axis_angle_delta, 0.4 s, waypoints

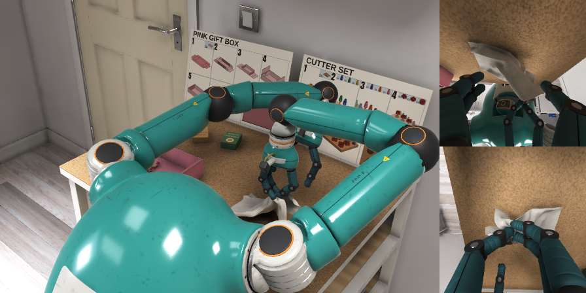R 379 -44 138, -1 0 -100, -6 100 0, 0, tips 0 -6 143, 12 6 145, -12 7 145. L 492 -13 122, -63 1 -78, -1 -100 0, 96, tips 0 57 146, 12 -56 147, -12 -56 147. Base. Camera -496 -550 897, 67 53 -53, 62 -78 0

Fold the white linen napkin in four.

right position: -0.2 1.1 2.2; rotation: 0.37 -0.92 -0.14 0.4; thumb: 0.0 1.0 -0.5; index: 0.0 -1.0 -0.4; middle: 0.0 -0.9 -0.4
left position: -0.4 -0.2 0.5; rotation: 0.06 1.00 0.00 3.8; gripper: 9.7; thumb: 0.0 0.0 0.0; index: 0.0 -0.1 0.0; middle: 0.0 -0.1 0.0
